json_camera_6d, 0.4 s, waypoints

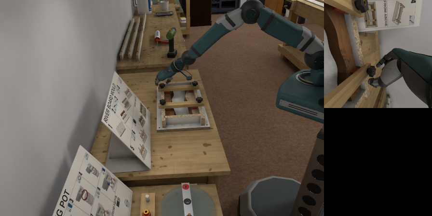R 2 -142 1433, -14 36 92, -95 21 -23, 27, tips 15 17 125, 15 76 125, 6 43 74. Base. Camera 732, -7 -84 -54
{"arm": {"position": [0.002, -0.142, 1.433], "rotation": [0.279, 0.909, -0.309, -0.950, 0.215, -0.227], "gripper": 0.027, "thumb": [0.015, 0.017, 0.125], "index": [0.015, 0.076, 0.125], "middle": [0.006, 0.043, 0.074]}, "base": [0.000, 0.000, 0.000]}

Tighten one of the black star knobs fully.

{"arm": {"position": [0.002, -0.133, 1.439], "rotation": [0.281, 0.909, -0.307, -0.949, 0.216, -0.231], "gripper": 0.027, "thumb": [0.015, 0.017, 0.125], "index": [0.015, 0.076, 0.125], "middle": [0.006, 0.044, 0.074]}, "base": [0.000, 0.000, -0.001]}
